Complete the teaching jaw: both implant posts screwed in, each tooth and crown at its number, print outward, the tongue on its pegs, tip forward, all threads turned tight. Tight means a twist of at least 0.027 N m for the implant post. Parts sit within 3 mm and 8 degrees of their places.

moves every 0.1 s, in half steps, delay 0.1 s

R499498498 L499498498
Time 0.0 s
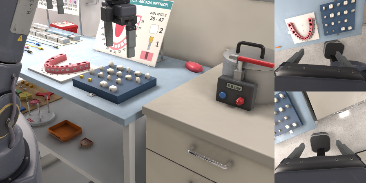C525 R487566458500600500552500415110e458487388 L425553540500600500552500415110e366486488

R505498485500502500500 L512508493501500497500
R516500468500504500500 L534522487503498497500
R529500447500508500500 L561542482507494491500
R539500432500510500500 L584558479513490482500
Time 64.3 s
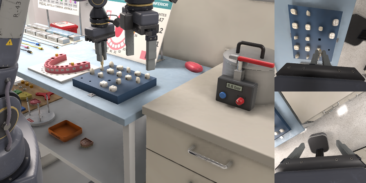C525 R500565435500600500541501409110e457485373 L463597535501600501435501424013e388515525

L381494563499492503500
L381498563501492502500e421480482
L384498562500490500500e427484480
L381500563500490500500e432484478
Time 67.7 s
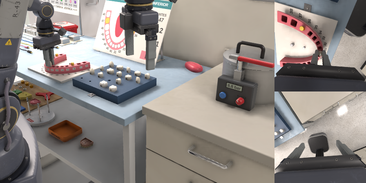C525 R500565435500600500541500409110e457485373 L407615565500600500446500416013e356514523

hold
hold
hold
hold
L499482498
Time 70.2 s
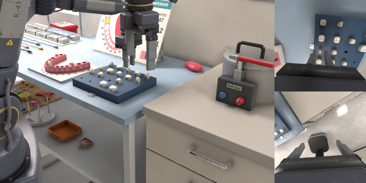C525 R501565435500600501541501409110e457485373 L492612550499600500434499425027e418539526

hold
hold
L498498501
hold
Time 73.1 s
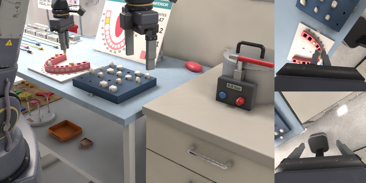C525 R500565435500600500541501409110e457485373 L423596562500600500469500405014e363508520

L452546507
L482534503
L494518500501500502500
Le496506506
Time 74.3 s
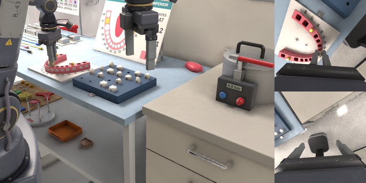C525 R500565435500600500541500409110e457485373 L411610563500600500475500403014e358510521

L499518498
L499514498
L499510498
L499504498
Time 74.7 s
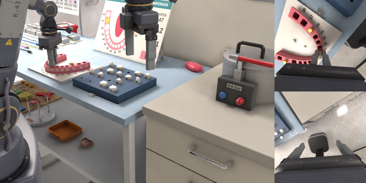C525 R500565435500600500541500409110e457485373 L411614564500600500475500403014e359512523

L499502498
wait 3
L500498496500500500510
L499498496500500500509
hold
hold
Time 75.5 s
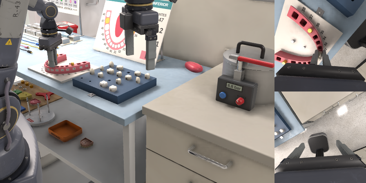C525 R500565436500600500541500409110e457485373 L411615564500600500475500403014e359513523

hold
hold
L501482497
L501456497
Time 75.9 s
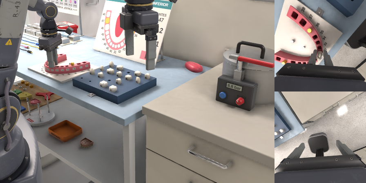C525 R500565435500600500541500409110e457485373 L411615563500600500475500403023e359513523

L520436490500506500506
L553430476500514500500
L586446462500524500500
L603468455500534500500e542512516
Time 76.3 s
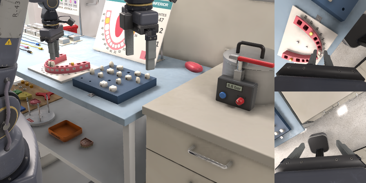C525 R500565435500600500541500409110e457485373 L414606562500600500472500404023e360509520

L612486452500538500500e553526527
L612498450500538500500e562532530
L610510451499536498500
L600528454500532500500
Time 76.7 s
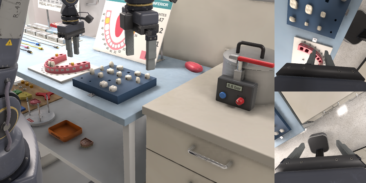C525 R500565435500600500541500409110e457485373 L435600554499600500450500413029e371512524

L577546465502524499500
L542560480
L512560493
L501550497499500498500
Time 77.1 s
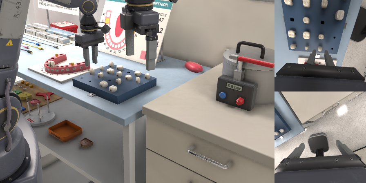C525 R501565435500600500541500409110e457485373 L454609546499600500434500425029e384520529

L499530498
L497514499
hold
hold
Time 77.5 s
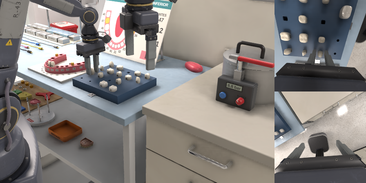C525 R500565435500600500541500409110e457485373 L454616546500600500434500425029e385524531

hold
hold
L497500499500500500471
hold
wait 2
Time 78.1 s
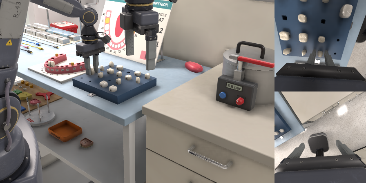C525 R500565435500600500541500409110e457485373 L454617546500600500434500425029e385524531

hold
hold
L499494498
L499470498
L497440499500498500500e488478490
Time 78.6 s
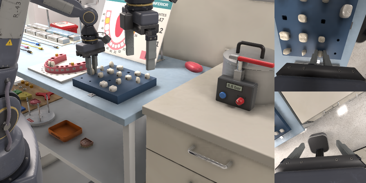C525 R500565435500600500541500409110e457485373 L454617546500600500434500425017e385524531

L481412507500488500500e472462481
L456406519500474500500e457450471
L425422532500458500500e441448467
L402452541500446500500
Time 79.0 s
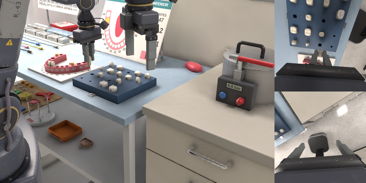C525 R500565435500600500541500409110e457485373 L450601548500600500440500420017e379516527

L388480548500440500500
L386498549500440500500
L395518545500444500500
L409534538499452503500
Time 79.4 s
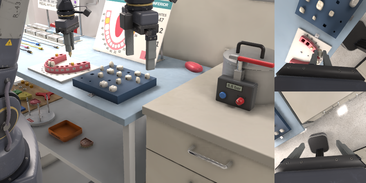C525 R500565435500600500541501409110e457485373 L429596557501600500477501403017e366507520

L439546525499470503500
L470544511500488500500
L490528502
hold
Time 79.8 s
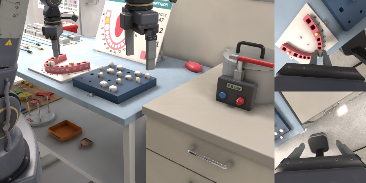C525 R500565435500600500541500409110e457485373 L416604563500600500500500400017e362508520

hold
hold
L499510498
L500522500e499516513
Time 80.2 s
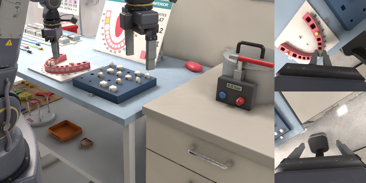C525 R500565435500600500541500409110e457485373 L415605563500600500500500400017e362508520

L499528498e499518515
L499526498e500514513
L499520498e504512511
L501518497
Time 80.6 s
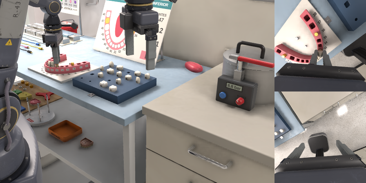C525 R500565436500600500541500409110e457485373 L415611563500600500500500400017e362511523

L501514497
L499508498
L499504498
hold
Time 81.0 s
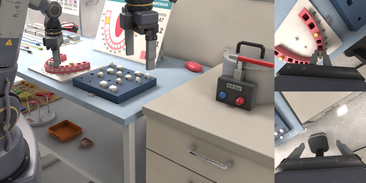C525 R500565435500600500541500409110e457485373 L415614563500600500500500400017e362513524

L499500496
hold
L499498498
L499498498500498500500
hold
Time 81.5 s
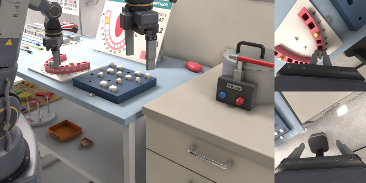C525 R500565435500600500541500409110e457485373 L415615563500600500500500400017e362513524

hold
L499498498500500500510
L499498498500500500509
hold
hold
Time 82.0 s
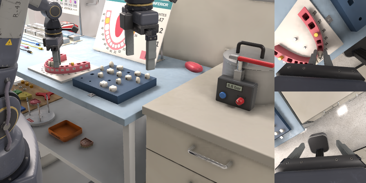C525 R500565435500600500541500409110e457485373 L415615563500600500501500400027e362513524

L499494498
L501470497
L507444495502502499504
L537430484502504499500
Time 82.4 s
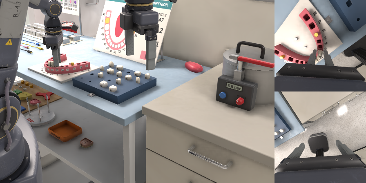C525 R500565436500600500541500409110e457485373 L416613563500600499501499400026e362512523

L571436474500510500500
L602456464500518500500
L611480461500524500500
L619492458500528500500e569534530
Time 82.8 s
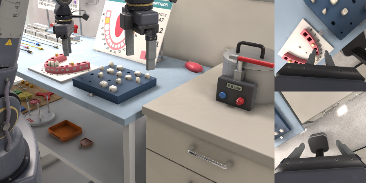C525 R500565435500600500541500409110e457485373 L431600558500600500491500400030e368509522

L618496461500530500500
L619498458500530500500
L615498459500530500500
L615498459500528500500
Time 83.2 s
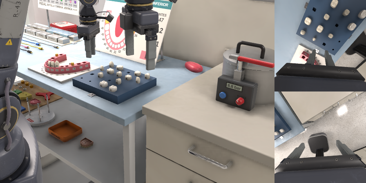C525 R500565436500600500541500409110e457485373 L453600551500600500473500404030e383516527

L621498457502530499500
L619498458502530499500
L619500458502530499500e603552483
L616502461499528498500
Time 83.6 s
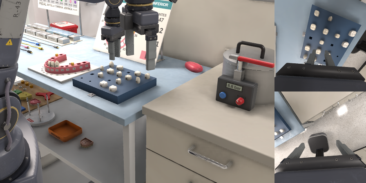C525 R500565435500600500541500409110e457485373 L478600543499600500453500412030e403524526

L618506461499528498500
L606518465502524499500
L592534466502518499500
L560552478502510499500
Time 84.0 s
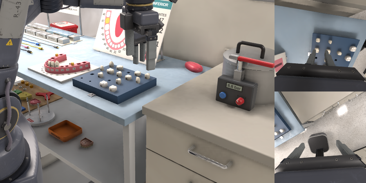C525 R501565435500600500541500409110e457485373 L502602536499600500437499422030e425536519

L529562491
L508558499
L500542500
L498520501
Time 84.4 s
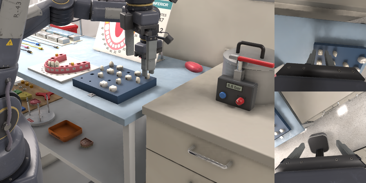C525 R501565435500600501541501409110e457485373 L510614533499600500434500425030e435545514

hold
L497500499
hold
hold
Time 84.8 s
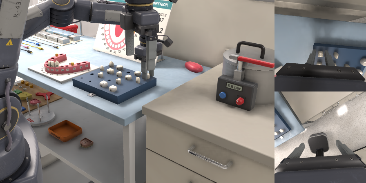C525 R501565435500600501541501409110e457485373 L510616533500600500434500425030e435547514

hold
hold
hold
L496498501
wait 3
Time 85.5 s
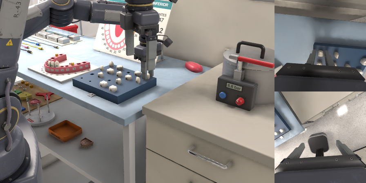C525 R501565435500600501541501409110e457485373 L510616533500600500434500425030e434546515

L499500496
L498502494500500500470
hold
hold
hold
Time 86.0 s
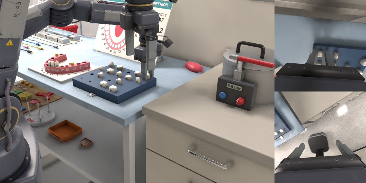C525 R501565435500600501541501409110e457485373 L510617533500600500434500425030e434546515

hold
hold
L497494499
L497470499
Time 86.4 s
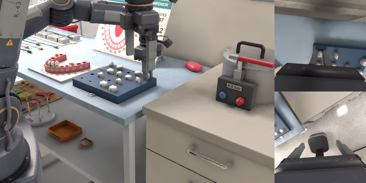C525 R501565435500600501541501409110e457485373 L510617533500600500434500425018e434546515

L494442500
L479414506499496498500
L454404513500490500500e455444521
L422422525500480500500
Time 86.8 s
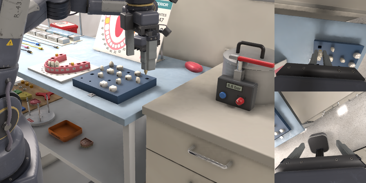C525 R501565435500600501541501409110e457485373 L509607533500600500434500425018e432541515

L397452534498470501500
L383478541498464501500
L381490542498462501500
L380498540500462500500
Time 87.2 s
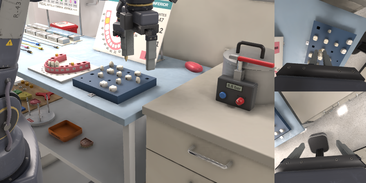C525 R500565435500600500541501409110e457485373 L486595541500600500453501412018e413527523

L380500540500462500500e399460516
L379498541498462501500e403466508
L379498541498462501500e408466500
L382498539501462502500e416466491
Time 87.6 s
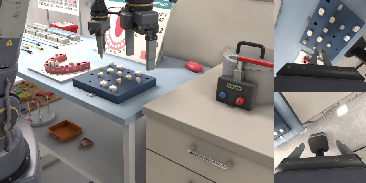C525 R500565435500600500541501409110e457485373 L462595550501600500479500402018e391518526

L380498540501462502500
L380500540500462500500
L380504540500462500500
L389518535500468500500
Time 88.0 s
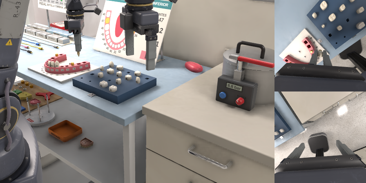C525 R500565435500600500541501409110e457485373 L437596558500600500506500400018e374510523

L405534531498478501500
L439544520500488500500
L469544509
L490526502
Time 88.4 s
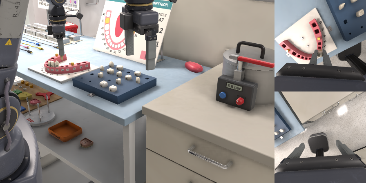C525 R500565435500600500541500409110e457485373 L421603564500600500520500402018e365509521

L497508497
hold
hold
hold
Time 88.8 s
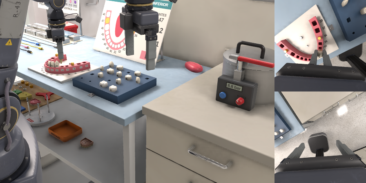C525 R500565435500600500541500409110e457485373 L420606564500600500520500402018e365509522

hold
L501498497
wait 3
L501510497
L501522497
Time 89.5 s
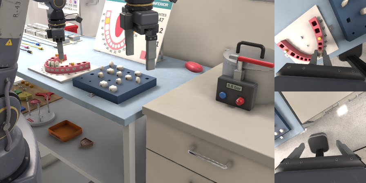C525 R500565435500600500541500409110e457485373 L420606564500600500520500402018e365510522

L501528497
L499524498
L499522498
L499518498e500514511
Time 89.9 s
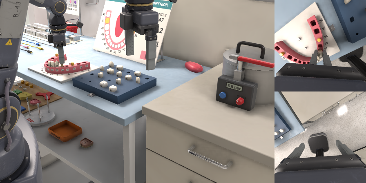C525 R500565435500600500541500409110e457485373 L420611564500600500520500402018e366512524

L499514498e500514511
L499510496
L499504498
L499502498
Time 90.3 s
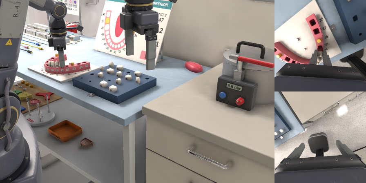C525 R500565435500600500541500409110e457485373 L420614564500600500520500402018e366514525

hold
hold
hold
L499498498500500500510
L499498498500500500509
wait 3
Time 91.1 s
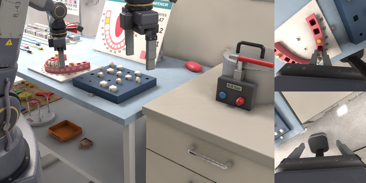C525 R500565435500600500541500409110e457485373 L420615564500600500520500402018e366514526

hold
L499482496
L500454496
L520434484500510500505
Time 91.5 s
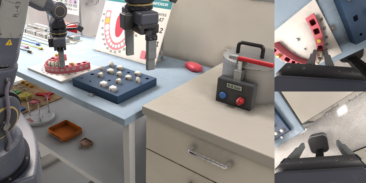C525 R500565435500600500541500409110e457485373 L420615564500600500520500402027e366514525

L553430465500528500500
L583446448500548500500
L602468435500562500500
L608488430500570500500e555524522
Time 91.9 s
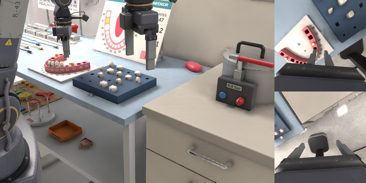C525 R500565435500600500541500409110e457485373 L427603560500600500507500400027e369509522

L608498430500572500500e563534526
L607508433500572500500e571540525
L596524437500566500500e574544522
L577544448500550500500
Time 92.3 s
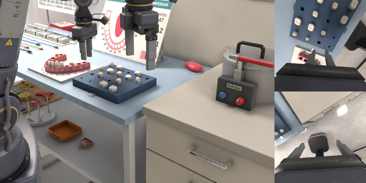C525 R500565435500600500541500409110e457485373 L452601545500600500454500411032e381515526

L546560470500528500500
L519564487
L502552495501502497500
L499532496
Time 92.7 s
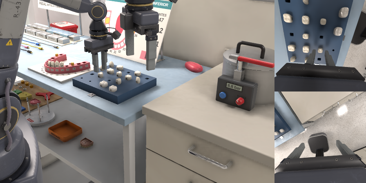C525 R501565435500600500541500409110e457485373 L464612538499600500433499425032e392523530

L497514499
hold
hold
L499498498
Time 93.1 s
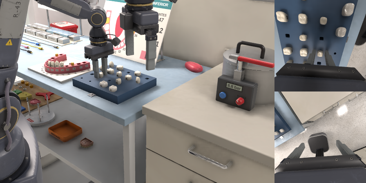C525 R500565435500600500541500409110e457485373 L464616538500600500433500425032e392525531

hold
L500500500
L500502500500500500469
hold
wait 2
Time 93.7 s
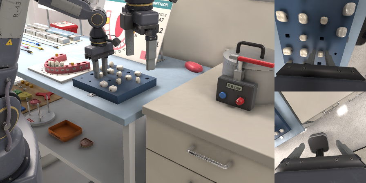C525 R500565435500600500541500409110e457485373 L464617538500600500433500425031e393525531

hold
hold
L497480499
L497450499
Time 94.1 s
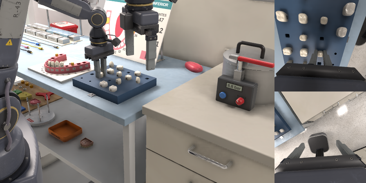C525 R500565435500600500541500409110e457485373 L464617538500600500433500425019e393525531

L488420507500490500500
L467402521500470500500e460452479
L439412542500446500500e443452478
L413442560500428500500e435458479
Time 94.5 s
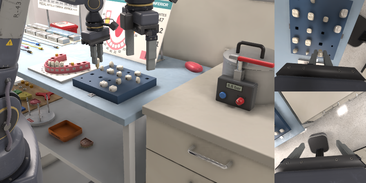C525 R501565435500600500541501409110e457485373 L459601541501600500445501417020e388518527

L397472572500418500500
L391492574498416501500
L397508572498418501500
L404526568501424502500
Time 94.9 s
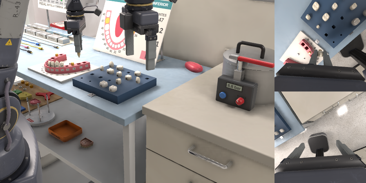C525 R500565435500600500541501409110e457485373 L438596556500600500500500400019e374510523

L423540552501442502500
L454548530503468501500
L479538512502488499500
L496518500500498500500
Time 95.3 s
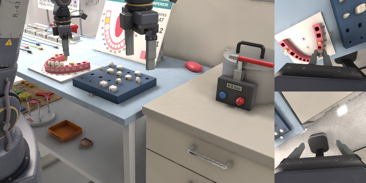C525 R500565435500600500541500409110e457485373 L425604565500600500534500406019e369510523

hold
hold
hold
L499510498
L501522497e498516511
